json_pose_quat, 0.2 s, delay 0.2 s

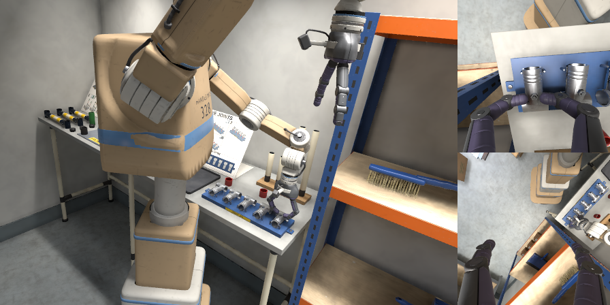R 364 -189 541, 0 0 -100, 0 100 0, 126, tips 0 -74 146, 0 74 147. L 398 125 50, -1 -1 -100, -79 61 0, 17, tips 0 17 130, 0 -16 131. Base. Camera 155 -788 670, 2 92 -39, 99 2 10
{"right": {"position": [0.364, -0.189, 0.541], "rotation": [0.001, 0.000, -1.000, 0.000], "gripper": 0.126, "thumb": [0.000, -0.074, 0.146], "index": [0.000, 0.074, 0.147]}, "left": {"position": [0.398, 0.125, 0.050], "rotation": [0.006, 0.442, -0.897, 0.001], "gripper": 0.017, "thumb": [0.000, 0.017, 0.130], "index": [0.000, -0.016, 0.131]}, "base": [0.000, 0.000, 0.000]}

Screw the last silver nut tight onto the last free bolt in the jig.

{"right": {"rotation": [0.000, 0.000, -1.000, 0.000]}, "left": {"position": [0.398, 0.125, 0.048], "rotation": [0.002, 0.679, -0.734, -0.001], "index": [0.000, -0.017, 0.131]}}
